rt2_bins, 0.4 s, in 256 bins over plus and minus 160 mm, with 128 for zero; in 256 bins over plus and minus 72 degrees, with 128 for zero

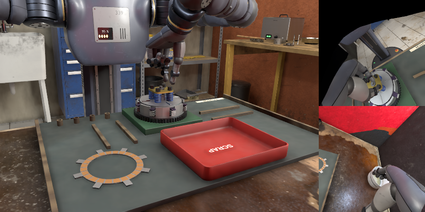R 461 -345 297, 0 0 -100, 92 -39 0, 96, tips 15 -12 123, 21 106 124, 4 106 125, -13 107 122, -28 104 102. L 457 57 125, 0 0 -100, 99 15 0, 6, tips 15 -32 124, 15 -61 125, 6 -44 75, -10 -40 66, -21 -39 59. Camera 1061 -232 268, -87 38 -31, 40 92 2

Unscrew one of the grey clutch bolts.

0 128 128 128 128 128 128 0 128 128 128 128 128 128 128 128 128 128 128 128 128 128 128 129 130 126 128 128 74 241 128 128 128 128 128 128 128 128 128 128 128 128 128 128 128
